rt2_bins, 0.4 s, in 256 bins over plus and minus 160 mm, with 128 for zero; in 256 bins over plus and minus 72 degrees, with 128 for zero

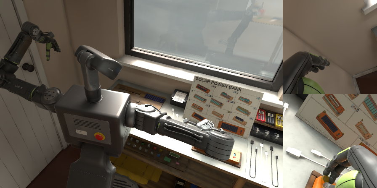R 287 -514 49, 2 0 -100, 97 -25 2, 5, tips 13 38 123, 23 62 124, 6 54 124, -10 43 56, -22 42 51. L 400 444 395, 0 0 -100, -100 0 0, 96, tips 15 12 123, 21 -106 124, 4 -106 125, -13 -107 122, -28 -104 102. Base. Camera -596 -346 1006, 77 17 -62, 24 -97 3

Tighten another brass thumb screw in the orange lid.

0 129 130 129 128 128 71 255 129 128 128 128 128 128 128 128 128 128 128 128 128 128 128 127 128 128 128 128 128 0 128 128 128 128 128 128 128 128 128 128 128 128 128 128 128 128 128 128
